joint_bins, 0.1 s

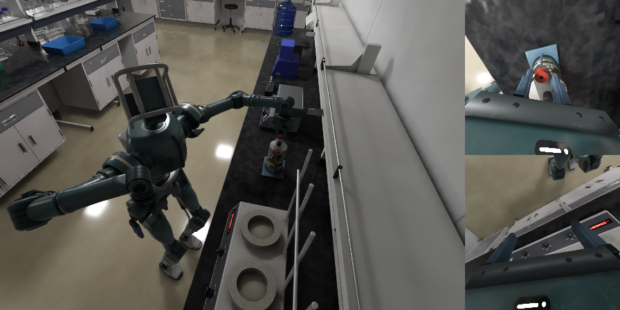R joints 6 114 27 126 -50 100 -136, 274 -314 343, 0 0 -100, 0 100 0, 110. L joints 87 71 -71 77 85 -104 -96, 463 508 216, 1 1 -100, 98 -20 1, 36. Torso joints 426. Base. Camera 690 -592 1070, -31 66 -69, 89 46 4

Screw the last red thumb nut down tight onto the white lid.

128 128 128 128 128 128 128 255 126 128 131 127 128 128 170 85 128 128 128 128
